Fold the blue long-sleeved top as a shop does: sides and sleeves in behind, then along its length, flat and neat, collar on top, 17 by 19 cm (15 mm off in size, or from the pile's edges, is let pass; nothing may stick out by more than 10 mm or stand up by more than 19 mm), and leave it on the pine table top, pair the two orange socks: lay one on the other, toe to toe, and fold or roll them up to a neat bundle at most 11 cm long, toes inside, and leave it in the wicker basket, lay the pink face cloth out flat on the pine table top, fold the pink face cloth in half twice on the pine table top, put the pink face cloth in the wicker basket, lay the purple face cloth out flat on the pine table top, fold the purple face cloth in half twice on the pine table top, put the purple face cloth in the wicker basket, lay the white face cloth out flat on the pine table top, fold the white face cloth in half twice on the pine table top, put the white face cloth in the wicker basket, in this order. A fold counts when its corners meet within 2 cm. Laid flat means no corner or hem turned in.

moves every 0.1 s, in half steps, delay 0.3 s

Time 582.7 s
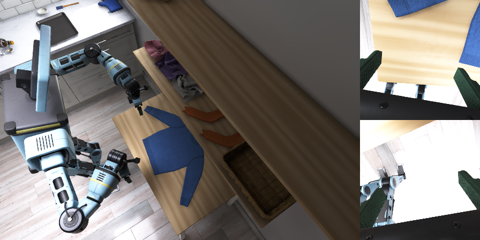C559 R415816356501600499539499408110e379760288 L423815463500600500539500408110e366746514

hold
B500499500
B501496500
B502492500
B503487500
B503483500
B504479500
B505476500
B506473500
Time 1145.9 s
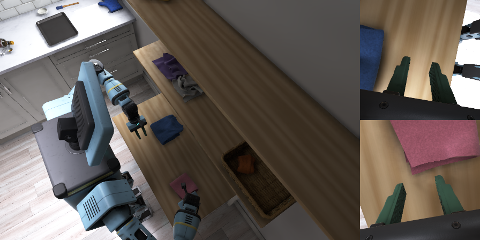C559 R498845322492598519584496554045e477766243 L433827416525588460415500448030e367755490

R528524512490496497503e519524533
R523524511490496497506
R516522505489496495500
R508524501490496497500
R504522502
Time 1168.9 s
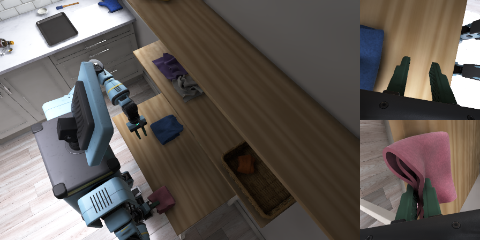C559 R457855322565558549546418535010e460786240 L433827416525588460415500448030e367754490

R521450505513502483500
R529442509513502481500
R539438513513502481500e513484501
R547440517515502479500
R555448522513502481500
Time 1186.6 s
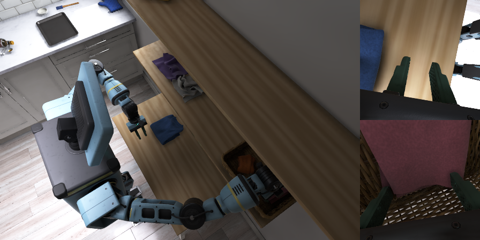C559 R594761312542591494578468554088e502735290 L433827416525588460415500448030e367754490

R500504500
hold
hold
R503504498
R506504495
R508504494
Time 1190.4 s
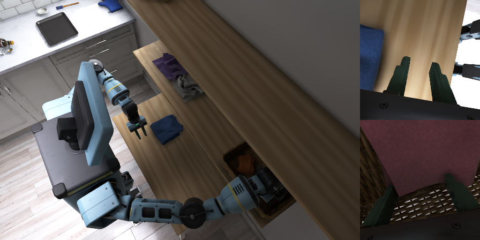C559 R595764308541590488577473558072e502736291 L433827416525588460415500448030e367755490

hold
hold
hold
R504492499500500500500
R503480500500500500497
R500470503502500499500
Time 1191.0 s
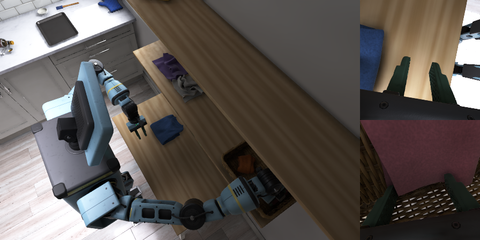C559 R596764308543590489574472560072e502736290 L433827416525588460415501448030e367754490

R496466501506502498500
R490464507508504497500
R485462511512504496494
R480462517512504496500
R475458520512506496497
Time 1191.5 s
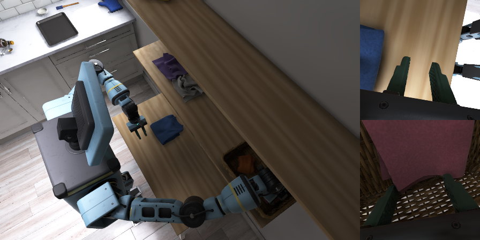C559 R596758308543590491575470559069e502733291 L433827416525588460415501448030e367754490

R469456525513506498500
R467456526513504498500
R479474515508502497500
R494494505
hold
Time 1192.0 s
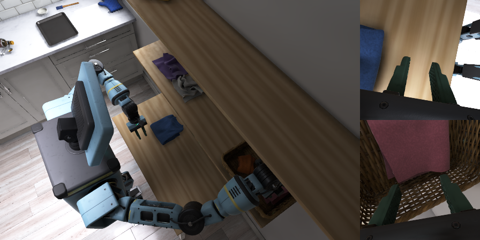C559 R589747313546589499576461552060e501732285 L433827416525588460415500448030e367754490

hold
R525508511
R550516521500500497500
R556520526501500494500
R554520523500500493497
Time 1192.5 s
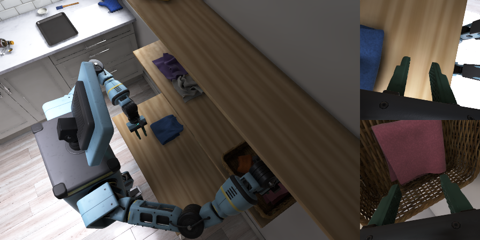C559 R587743315547588501576458550060e501732283 L433827416525588460415500448030e367755490

R543518518498498494500
R534518512498498494500
R523520508498500494500
R516522505
R512524503498498497500
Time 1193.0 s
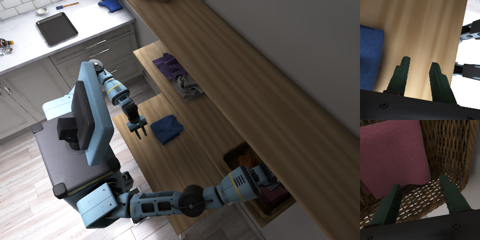C559 R600748320550587502574456550057e502727302 L433827416525588460415500448030e367755490

R508520504
R507522502
R504524502
R502526503
R502524499500498500500
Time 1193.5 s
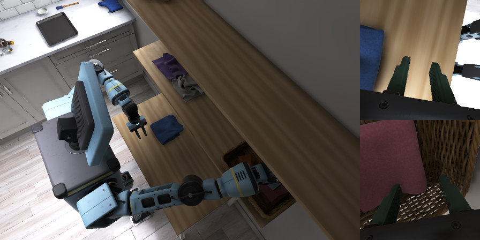C559 R604754322553585501572454552057e501726309 L433827416525588460415500448030e367754489

R502518499
hold
hold
R500502500
hold
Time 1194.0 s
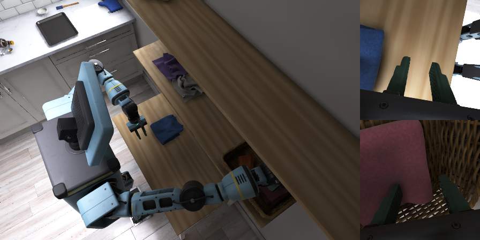C559 R605760322553585502572454552056e502732306 L433827416525588460415500448030e367754490

hold
R491504494498500504500
R482504489494502509500
R482504486494502512500
R481504487495502511500
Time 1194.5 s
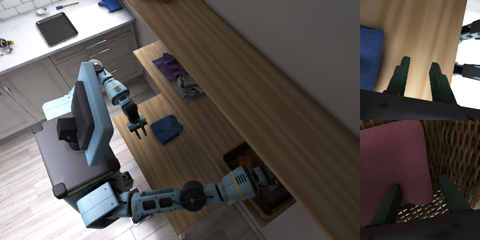C559 R605760322553585502572454552056e502732306 L433827416525588460415500448030e367755490

R479506488495502511500
R481506484495502511500
R489502491498500507500
hold
hold
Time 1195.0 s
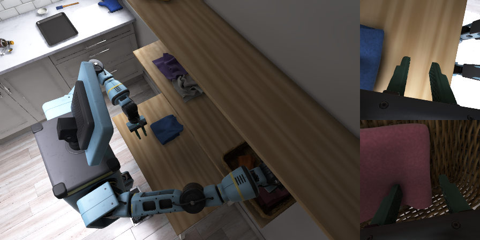C559 R599761319545589497577464553056e502732304 L433827416525588460415500448030e367755490

R495502496498500501500
R490502493500500503500
R487502489500500503500
R486502491500500503500
R487502492500500503500e500502476
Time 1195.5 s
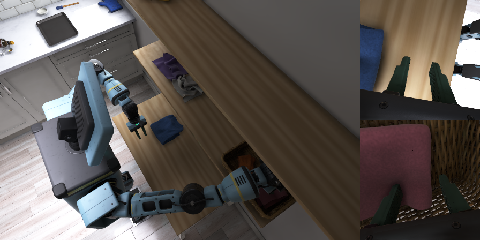C559 R597761318542591495578467554056e503732302 L433827416525588460415500448030e367755490

R488502494501500504500e499498481
R494500495500500503500
R498504497
hold
R500502500
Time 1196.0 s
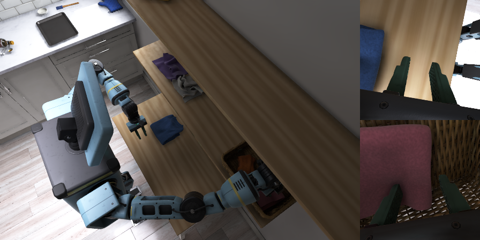C559 R594761315539592495579469554056e503734295 L433827416525588460415501448030e367754489

hold
R500498500
R500488500
R499478498
R497474500
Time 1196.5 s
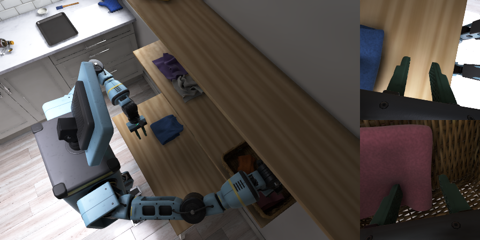C559 R594762315539592494579470554056e503734295 L433827416525588460415500448030e367755490

R493474498498500501500
R484476492495502506500
R473476487491502509503
R461478484490502510500
R457480482491502509500
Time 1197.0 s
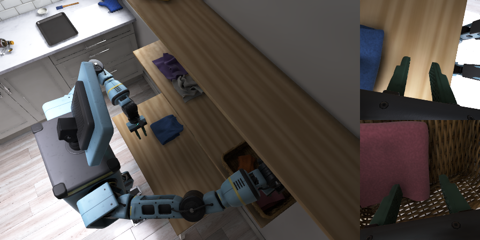C559 R592756314538592494579472554057e502731296 L433827416525588460415500448030e367755490

R475488489495502504500
R492498496
hold
hold
hold
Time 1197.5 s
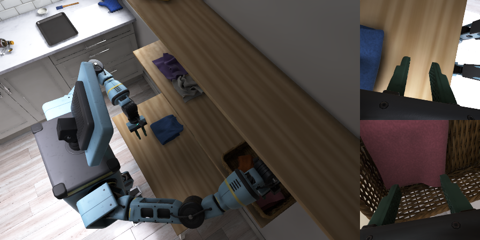C559 R584751311532594487582480554060e502730291 L433827416525588460415501448030e367754490

hold
R483508525493508508495
R469518550487516512490
R467520556485518513500
R472520543485520513495
R478520528487518512500
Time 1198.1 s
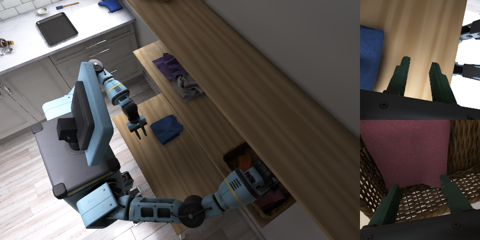C559 R583752313529594484584483552054e502730293 L433827415525588460415501448030e367754490

R486520515487514509500
R492522506492508506500
R497522502
R499522498
R500522500
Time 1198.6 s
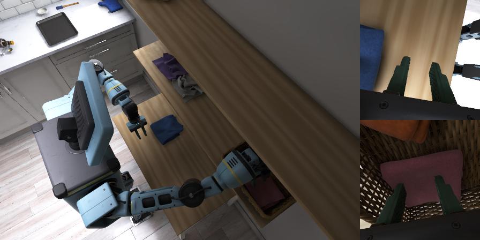C559 R576757323515593468592499539045e502729309 L433827416525588460415500448030e367755490

R500514500
hold
hold
hold
hold
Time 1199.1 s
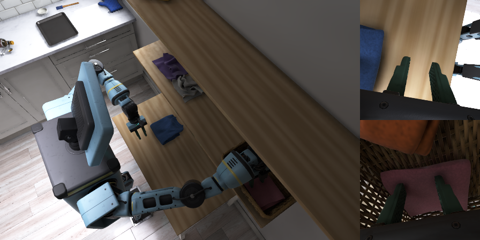C559 R576762323513593466593500538045e502733308 L433827416525588460415500448030e367755490

R500500503500502500500
R499500506
R498500507500502500500
R498500507
R498500507500502500500
R496500505
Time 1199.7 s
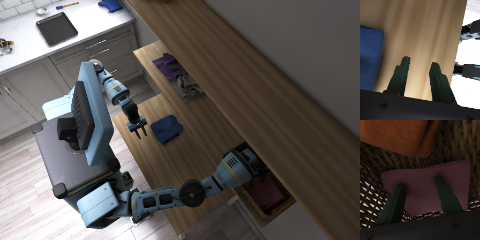C559 R575762324513593466593500537045e502733309 L433827416525588460415500448030e367755490

R496500505500502500500
R498500504
R498500504
hold
R500500500
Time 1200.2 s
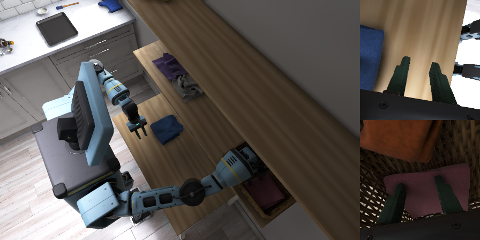C559 R574762326513593466594500535045e502733309 L433827416525588460415500448030e367755490

hold
hold
R502494496500498500500
R504490492500496500500
R505494486500496500500
R507500485
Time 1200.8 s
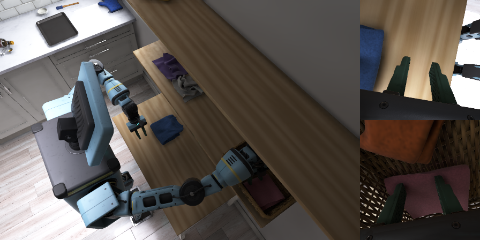C559 R574762326513593466594500535045e502733310 L433827416525588460415500448030e367755490

R506504488
R504506495
R502510499
R500512500
R500510500
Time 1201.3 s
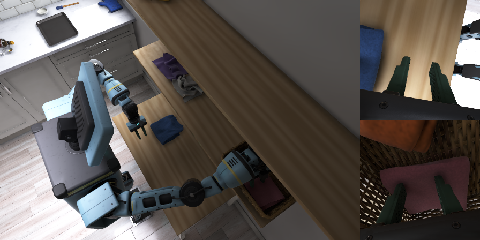C559 R576762323513593467593500537045e502732309 L433827416525588460415500448030e367755490

hold
hold
R500500503
R498500504500502500500
R498500507
R498500507
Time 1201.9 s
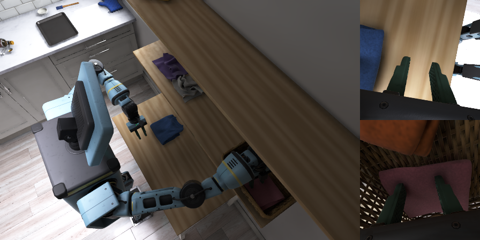C559 R576764323513593466593500537045e502733308 L433827416525588460415500448030e367755490

R498500507500502500500
R498500507
R498500507
R498500507500502500500
R498500504
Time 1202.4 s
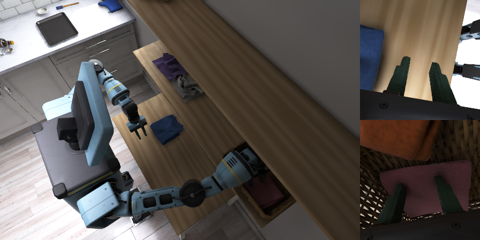C559 R575763324513593466593500536045e502733309 L433827416525588460415500448030e367755490

hold
hold
hold
R500486497503498498503
R500472497504496495505
R502468496504496492500
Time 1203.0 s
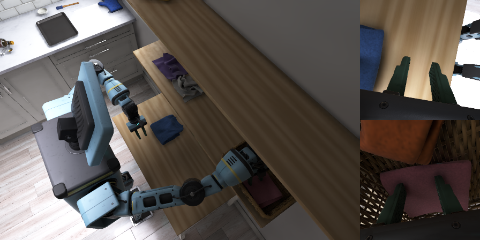C559 R575763326513593466594500535045e502733310 L433827416525588460415500448030e367755490

R505476494504496492506
R516486488507494490500
R528492484513494488506e501496467
R542496477515494487500e498492474
R550494471515494487506
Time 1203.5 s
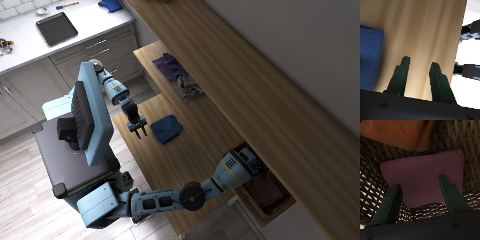C559 R575757324518593469593494537056e502732305 L433827416525588460415501448030e367754490

R553496471517494485500
R550496476515494484503
R535500484511494487500
R520502490509496491500
R509510496
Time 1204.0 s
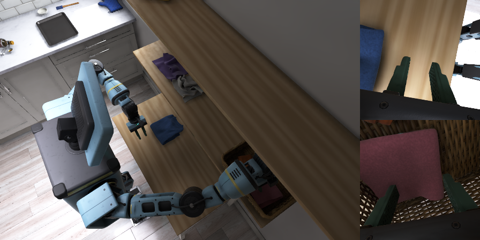C559 R587756318531594484588477541068e502730300 L433827416525588460415500448030e367754489

R504516499
R503522500
R502524499
R502518499
hold
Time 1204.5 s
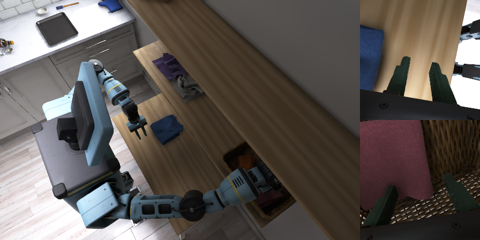C559 R592758316538592491585469542071e502732297 L433827416525588460415500448030e367754489

hold
hold
R501502494500496500500
R503502490497492500500
R503502488497492500500
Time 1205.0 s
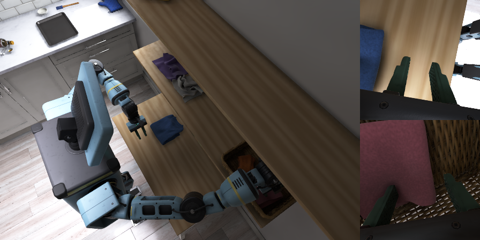C559 R592761315538592491585469542070e503734296 L433827416525588460415501448030e367754489

R503502488497492500500
R505500486496492498500
R505502486496490498500
R505502486497492500500
R503502488497492500500
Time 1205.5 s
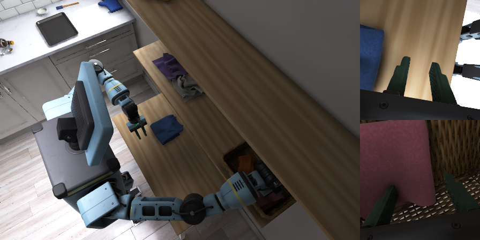C559 R593761313539592491583470547070e503734294 L433827416525588460415500448030e367754490

R502500493
hold
hold
hold
R500502497500498500500
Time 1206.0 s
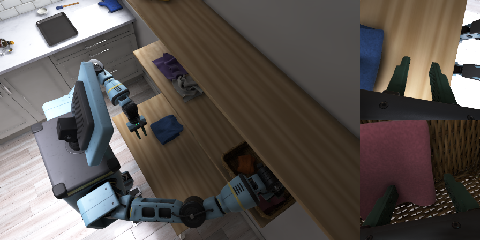C559 R594761310540591491579471554070e502735292 L433827416525588460415500448030e367754490

R502502496497496500500
R502502493497496500500
R504500495497496500500
R502500493499496498500
R502502496499496498500
R502502496
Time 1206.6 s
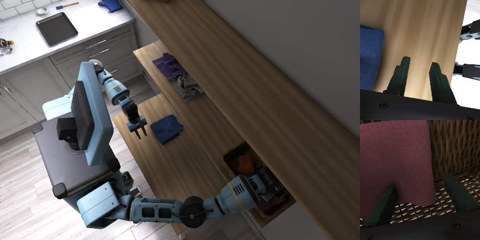C559 R594761309540591491578471556070e502735291 L433827416525588460415500448030e367754489

hold
hold
hold
R502492499
R499482498
R497476500
